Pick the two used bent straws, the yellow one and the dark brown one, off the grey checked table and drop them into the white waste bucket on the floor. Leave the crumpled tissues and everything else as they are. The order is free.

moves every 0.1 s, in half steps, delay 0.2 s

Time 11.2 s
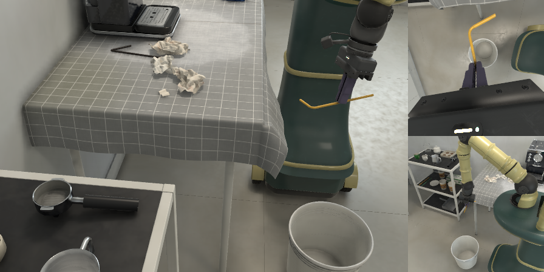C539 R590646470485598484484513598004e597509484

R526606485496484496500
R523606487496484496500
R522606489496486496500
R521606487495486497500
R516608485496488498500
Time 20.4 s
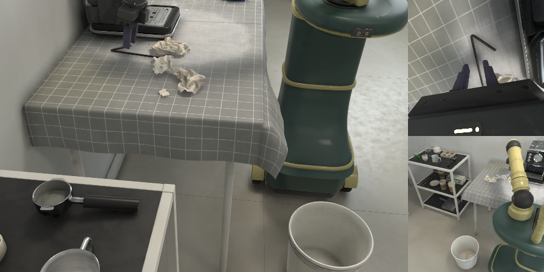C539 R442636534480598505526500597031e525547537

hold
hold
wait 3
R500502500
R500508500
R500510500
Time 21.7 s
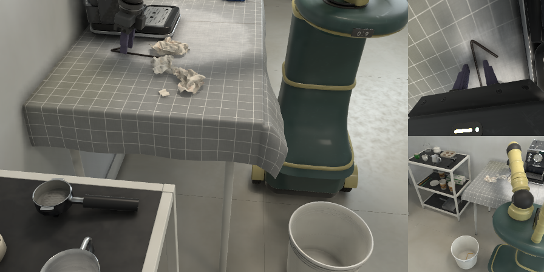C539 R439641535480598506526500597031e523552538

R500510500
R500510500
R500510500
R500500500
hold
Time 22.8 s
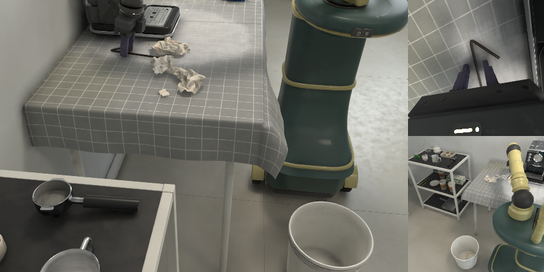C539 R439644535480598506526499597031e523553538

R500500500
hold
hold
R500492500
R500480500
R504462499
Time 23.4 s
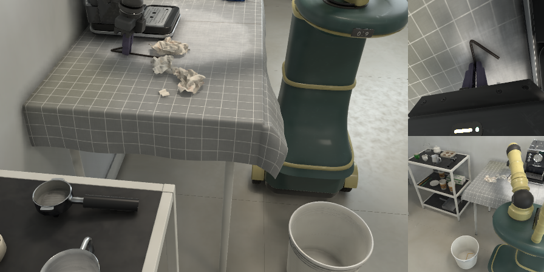C539 R439644536480598506526499597004e523553538

R509448498
R516446494
R523452490
R520468493
hold
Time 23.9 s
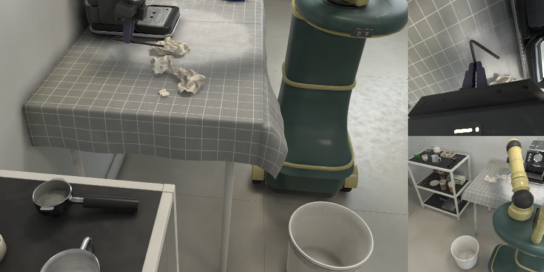C539 R442632534480598506526500597004e526546537

hold
hold
R512496495
R525496492
R544494483
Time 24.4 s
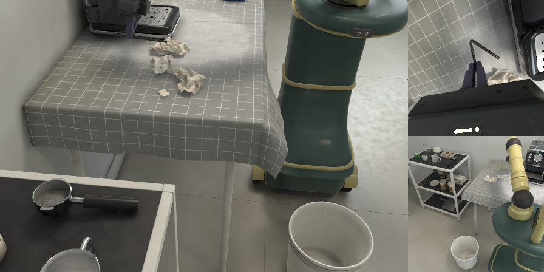C539 R444630534480598506526499597004e528542537

R561492478
R581490471
R596490466
R601490464497500500500
R603490462
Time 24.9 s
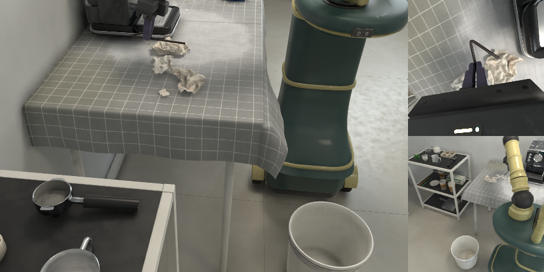C539 R460628528480598506526500597004e537530532

R603492462
R602492461499500499500
R602494461497500500500
R603494462
R603494462499500499500
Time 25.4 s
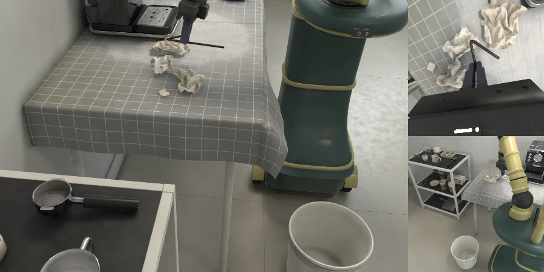C539 R487625517479598504525502597004e555515526

R603494462499500499500
R603494462497500500500
R602496461
R603496459497498500500
R603498459
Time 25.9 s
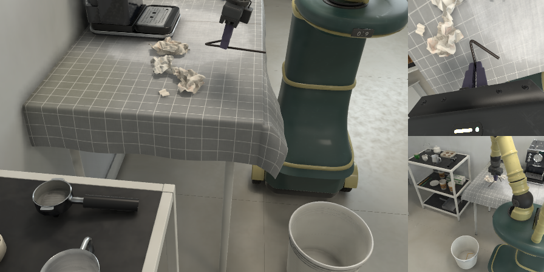C539 R515623507479598501525504597004e574505522

R602500461497500500500
R600504459497500500500
R602508461
R602514458497500500500
R597526459496500498500
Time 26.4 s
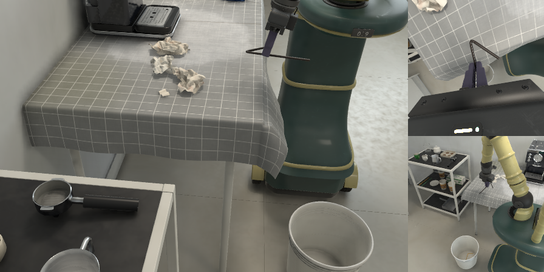C539 R543624496478598499524506597004e593501519

R594538462
R587550463497498500500
R583560464
R571574466497500500500
R560584471496500501500
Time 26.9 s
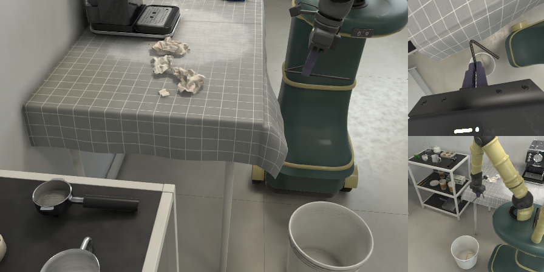C539 R569634485478597497524509597004e608504510

R550592475
R542596478497498500500
R535600482496498498500
R528602483
R524604484496500501500
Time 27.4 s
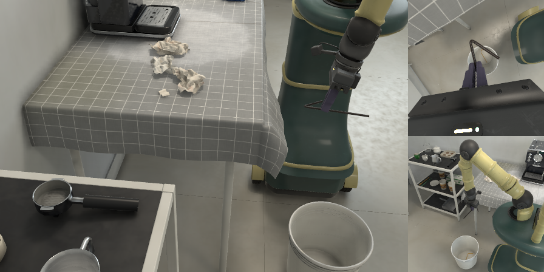C539 R583658478477597494523511597004e612521492

R522604486
R519604488497498500500e493604453
R515604490497498500500e494606460
R515606490497500500500e496608466
R515606490497500500500e503610473
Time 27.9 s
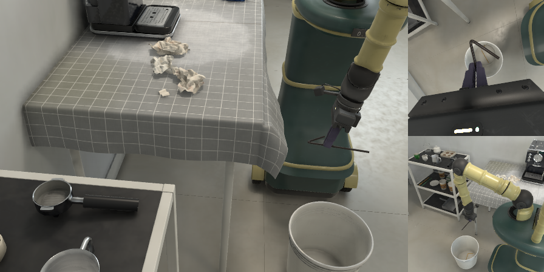C539 R590687475477597491522514596004e608548476

R513606491497498500500
R513608491496498501500
R513608491
R512606492497500500500
R512606492
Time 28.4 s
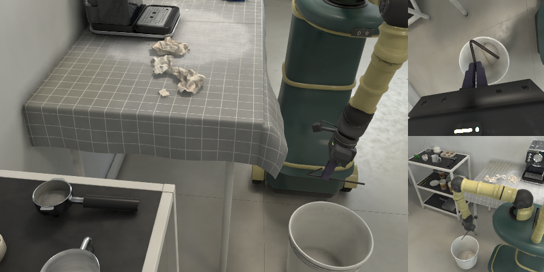C539 R593717473477597489522516596004e610578469

R513606491
R512598492
R512590492
R510574494
R509558495
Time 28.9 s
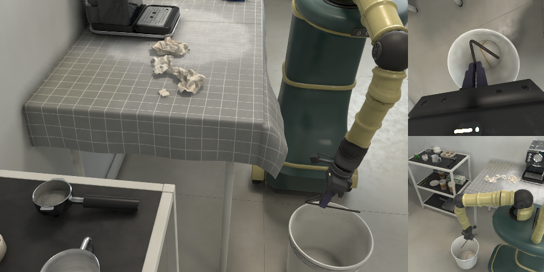C539 R596745471477597489522517596004e614607472

R507542496
R506526498
R501512499
hold
hold
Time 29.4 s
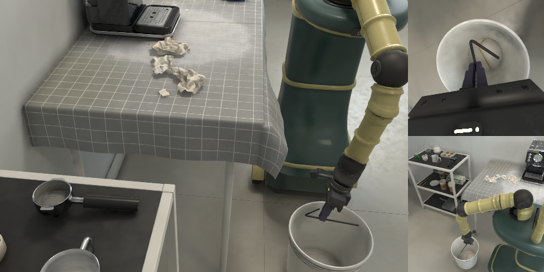C539 R598758470477597488522517596004e619622478

hold
R500498500500500500527
hold
hold
hold
R500496500500500500540
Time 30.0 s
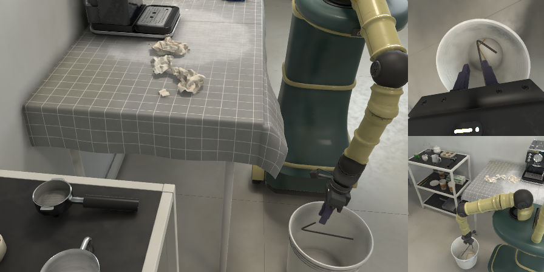C539 R598758470477597488522517596031e619622478

R500486500500500500540
R500470500500500500540
R500454500500500500538
R499436501
R500418503e492420475
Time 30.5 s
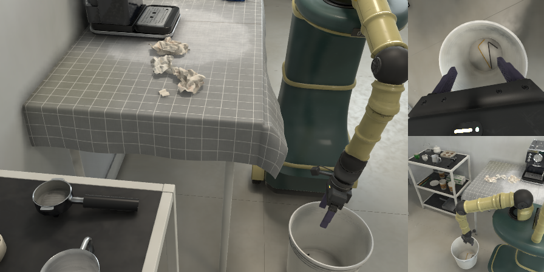C539 R598754470477597488522517596103e618619476

R501412501e494416478
R500414500500500500500e495416483
R499426501e498428489
R499440501
R499456501
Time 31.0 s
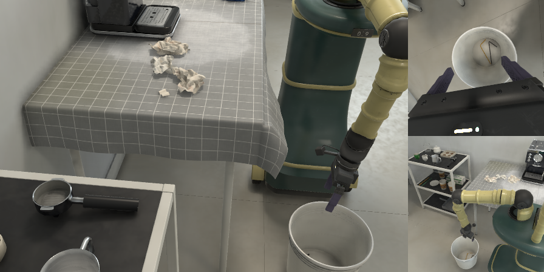C539 R598732470477597488522517596110e615598471

R500472500
R500486500
hold
R500498500
hold
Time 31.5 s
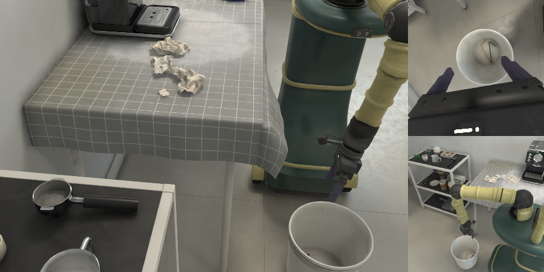C539 R598723470477597488522517596110e615587469

hold
hold
hold
hold
hold
hold
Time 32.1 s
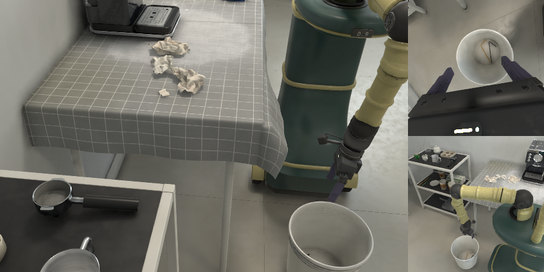C539 R598723470477597488522517596110e615587469

hold
hold
hold
hold
hold
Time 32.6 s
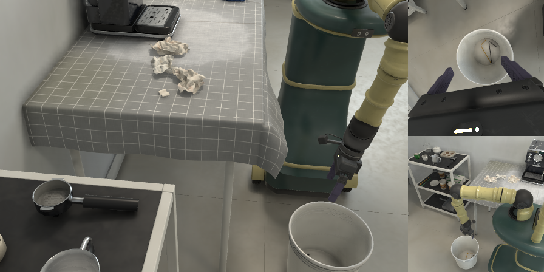C539 R598723470477597488522517596110e615587469

done
